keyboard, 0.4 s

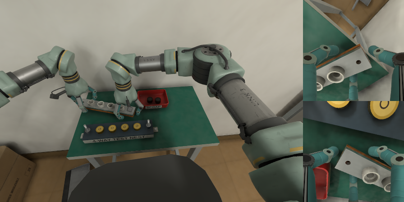R -105 478 391, 0 100 0, -98 0 21, 66, tips 0 -41 147, 35 20 146, -35 20 147. L -322 478 437, 0 100 0, -98 0 21, 65, tips 0 41 147, 35 -20 147, -35 -20 147. Base. Camera 502, 0 72 69, 100 0 0

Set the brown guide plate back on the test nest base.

R> x9 thumb 0 5 0 index -4 -2 0 middle 5 -2 0 L> x9 thumb 0 -5 0 index -4 2 0 middle 4 2 0
